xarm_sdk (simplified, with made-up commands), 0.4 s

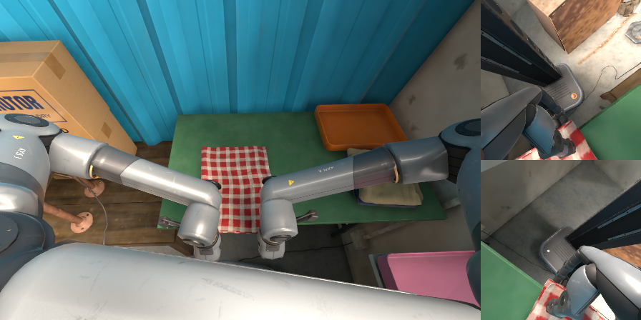R 271 -62 -7, 56 10 -82, -81 -14 -57, 26, tips 17 10 123, 24 53 125, 6 53 124, -13 54 122. L 236 126 -6, 57 9 -82, 80 14 58, 30, tips 17 -10 124, 24 -56 125, 6 -56 125, -13 -52 121. Base. Head 8 58. Camera 118 10 639, 53 7 -85, 14 -99 0
right.set_servo_cartesian([271.3, -62.5, -6.5, -145.2, 0.2, -79.8])
right.set_gripper_position(232)
right.move_thumb(17.1, 10.4, 123.3)
right.move_index(24.0, 53.1, 124.8)
right.move_middle(5.6, 52.9, 124.5)
right.move_ring(-13.1, 53.6, 121.5)
left.set_servo_cartesian([236.0, 126.4, -6.3, 144.7, 0.7, 99.5])
left.set_gripper_position(265)
left.move_thumb(16.6, -9.7, 123.9)
left.move_index(24.3, -56.5, 124.8)
left.move_middle(5.6, -55.7, 124.7)
left.move_ring(-13.0, -52.0, 121.3)
base.move(0.0, 0.0, 0.0)
head.move(8.0, 58.0)

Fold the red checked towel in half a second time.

right.set_servo_cartesian([271.9, -62.3, -7.2, -145.4, 0.2, -79.9])
right.set_gripper_position(4)
right.move_thumb(18.1, 33.4, 121.3)
right.move_index(22.8, 41.7, 121.7)
right.move_middle(5.6, 46.3, 122.9)
right.move_ring(-12.1, 47.6, 120.5)
left.set_servo_cartesian([236.4, 126.4, -6.8, 144.8, 0.7, 99.5])
left.set_gripper_position(191)
left.move_thumb(16.8, -10.2, 123.9)
left.move_index(23.1, -47.6, 124.0)
left.move_middle(5.6, -47.7, 124.8)
left.move_ring(-13.1, -48.4, 120.9)
